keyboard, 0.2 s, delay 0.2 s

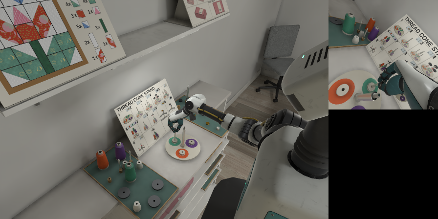R 70 831 902, 0 100 0, -99 0 14, 0, tips 15 38 125, 23 51 125, 6 54 126, -10 41 61, -22 40 55. Base. Camera 941, 1 61 80, 100 -1 0

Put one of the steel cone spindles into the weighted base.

> thumb -1 1 -1
